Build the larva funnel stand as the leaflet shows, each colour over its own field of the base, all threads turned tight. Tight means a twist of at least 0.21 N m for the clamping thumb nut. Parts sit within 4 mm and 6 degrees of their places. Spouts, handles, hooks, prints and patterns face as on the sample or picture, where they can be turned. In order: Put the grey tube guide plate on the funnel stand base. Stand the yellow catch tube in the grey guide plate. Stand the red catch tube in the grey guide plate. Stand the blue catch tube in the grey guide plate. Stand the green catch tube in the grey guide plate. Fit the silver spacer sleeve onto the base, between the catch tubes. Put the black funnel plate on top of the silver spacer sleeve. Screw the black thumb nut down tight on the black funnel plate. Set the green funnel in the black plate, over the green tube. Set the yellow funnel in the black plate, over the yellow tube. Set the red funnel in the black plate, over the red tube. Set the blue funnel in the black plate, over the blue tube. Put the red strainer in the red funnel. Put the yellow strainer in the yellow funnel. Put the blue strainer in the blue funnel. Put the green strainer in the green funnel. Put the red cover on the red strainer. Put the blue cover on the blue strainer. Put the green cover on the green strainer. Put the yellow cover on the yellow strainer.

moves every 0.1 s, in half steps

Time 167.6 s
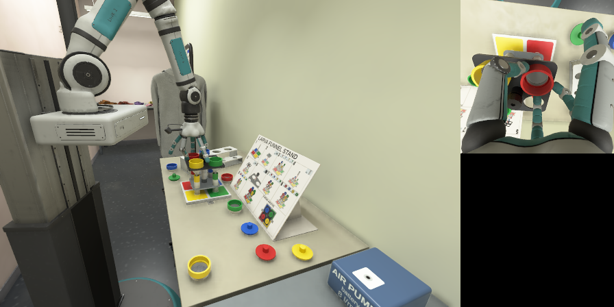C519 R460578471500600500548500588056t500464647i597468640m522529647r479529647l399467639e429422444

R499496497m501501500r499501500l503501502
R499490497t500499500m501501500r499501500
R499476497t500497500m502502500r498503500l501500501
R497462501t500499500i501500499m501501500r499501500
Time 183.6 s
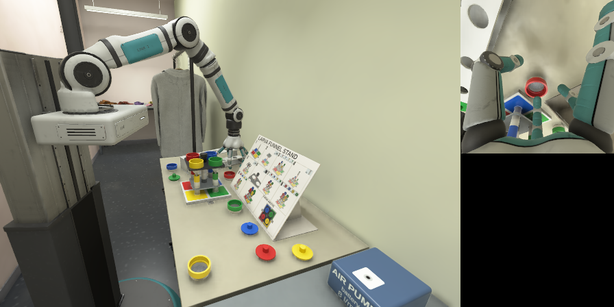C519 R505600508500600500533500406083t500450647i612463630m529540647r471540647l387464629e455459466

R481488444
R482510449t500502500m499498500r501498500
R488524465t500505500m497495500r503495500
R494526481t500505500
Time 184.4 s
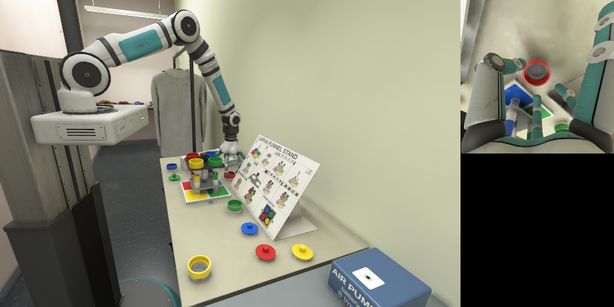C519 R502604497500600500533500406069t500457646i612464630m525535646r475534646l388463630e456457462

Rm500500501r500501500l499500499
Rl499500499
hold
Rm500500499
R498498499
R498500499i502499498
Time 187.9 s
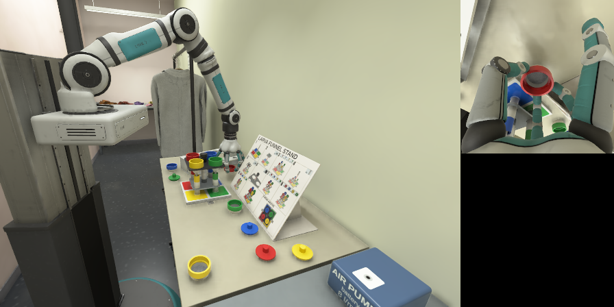C519 R502600498500600500538500407055t500465647i598469640m521528647r479529647l396466637e455455462

R496406498500480500500
R498400499500478500500
R496398500500476500500
R487400498499474502500
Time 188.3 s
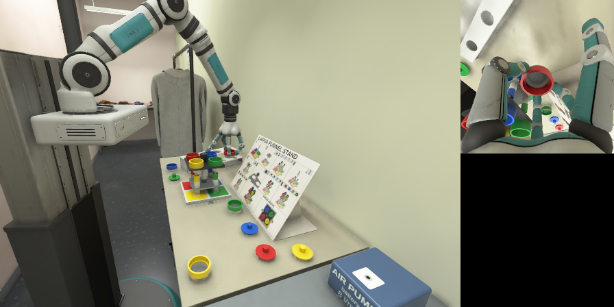C519 R501579498501600500554500416055t500465647i598469640m521528647r479529647l396466637e448441457

R471410491499474502500
R455426478500474500500
R439442461500472500500
R425456448500472500500
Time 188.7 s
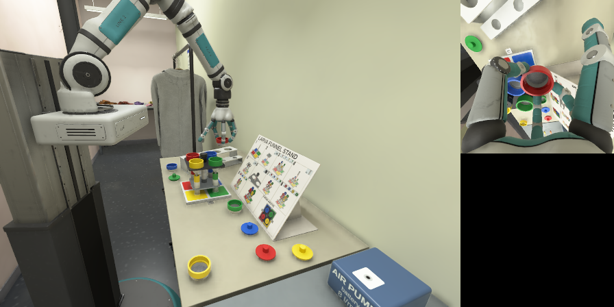C519 R490564492501600501570500429055t500465647i598469640m521528647r479529647l396466637e437428449

R419468443499474502500
R419476443499474502500
R418484440499474502500
R420492441500476500500
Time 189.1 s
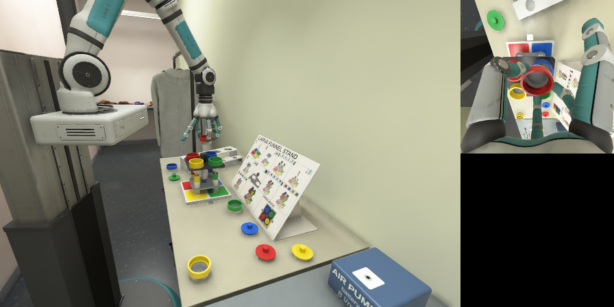C519 R472559480500600501583500444055t500465647i598469640m521528647r479529647l396466637e424418439

R428508447500480500500
R439522457499482502500
R458528471499488502500
R477530482500492500500
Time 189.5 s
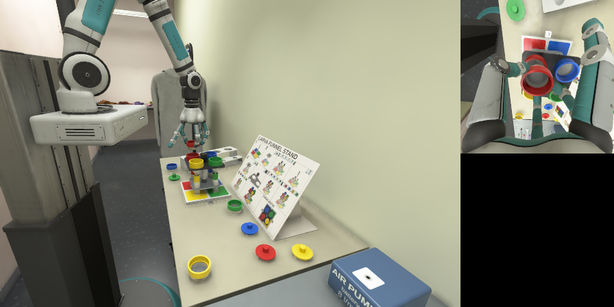C519 R461564472500600501589500454055t500465647i598469640m521528647r479529647l396466637e419415436

R489522490
R495512496
R499504497
R499502497
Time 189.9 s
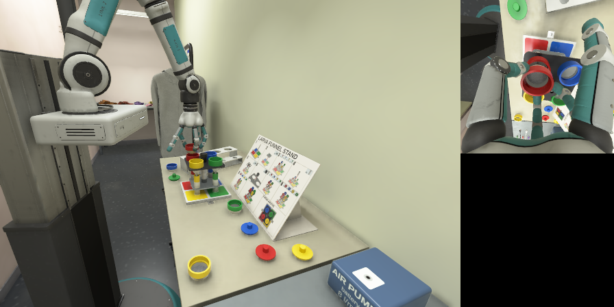C519 R460567471500600500589500455055t500465647i598469640m521528647r479529647l396466637e420416437

Rm496497499r502496499
hold
hold
R499500497
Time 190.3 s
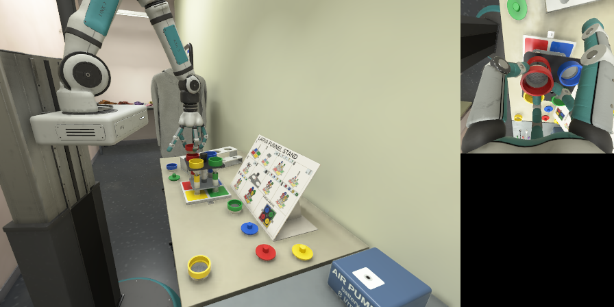C519 R460567471500600500589500455055t500465647i598469640m520529647r478529647l396466637e421416438

R501504498
R501508498m498496498
R501510498
R499510497
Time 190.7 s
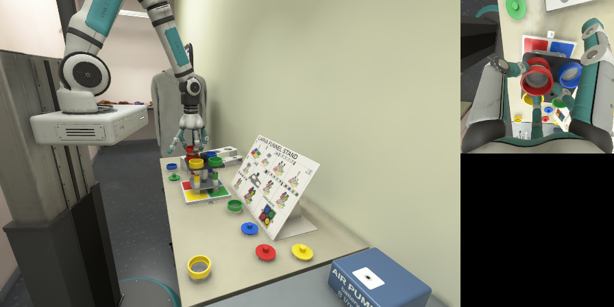C519 R461569471500600500589500455055t500465647i598469640m520529646r479529647l396466637e422417439

R499510497
R497508496
R499508497
R499508497
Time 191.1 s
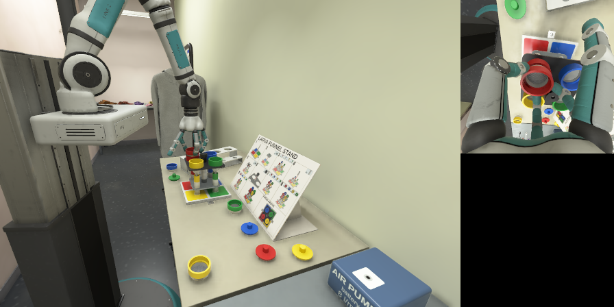C519 R461572471500600500589500455054t500465647i598469640m520529646r479529647l396466637e424418440

R498508499
R498510499
R499508497
R499504497
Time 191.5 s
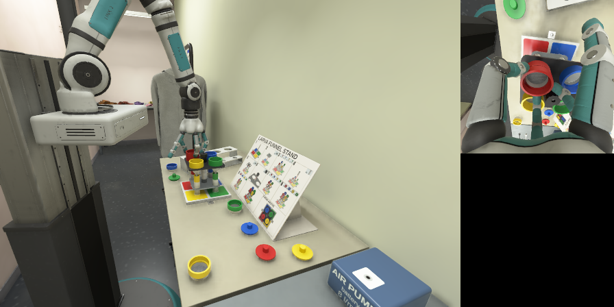C519 R461574471500600500589500455054t500465647i598469640m520529646r479528647l396466637e426420442

hold
hold
R497498496t500503499m499497499r503497499
Rt500501500m500499500r501499500
R499498497t500499500m500501500r499500500
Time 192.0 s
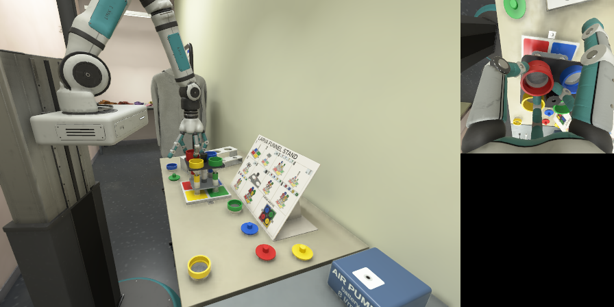C519 R460574471500600500589500455055t500464647i598469640m521529647r479529647l396466637e426420442

Rm500501500r499501500
R498494499t500499500m500501500r499501500
R498488499t500499500m501501500r499501500
R499474497t500497500m502503500r498503500
